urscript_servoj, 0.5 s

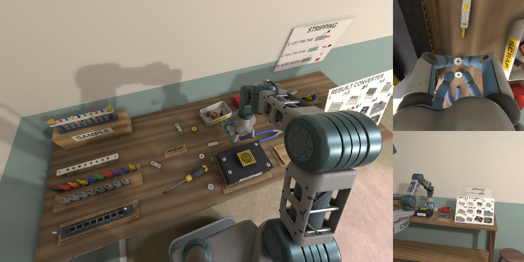R joints -47 -30 28 99 0 53 34, 267 516 60, 0 0 -100, 73 69 0, 35, tips 0 -27 158, 27 0 157, 0 27 157, -27 0 157. Torso joints 579. Base. Head 70 58. Camera -36 228 696, 18 50 -85, 94 -34 0
servoj([-0.8138, -0.5225, 0.4915, 1.7217, -0.0055, 0.9293, 0.5853])
rq_move(199)
set_thumb([0.000, -0.027, 0.158])
set_index([0.027, 0.000, 0.157])
set_middle([0.000, 0.027, 0.157])
set_ring([-0.027, 0.000, 0.157])
set_torso([0.579])
set_base([0.000, 0.000, 0.0000])
set_head([1.2204, 1.0117])

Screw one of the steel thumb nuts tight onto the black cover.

servoj([-0.8082, -0.5256, 0.5490, 1.7443, -0.0050, 0.8491, 0.5821])
rq_move(198)
set_ring([-0.028, 0.000, 0.157])
set_head([1.2191, 1.0119])
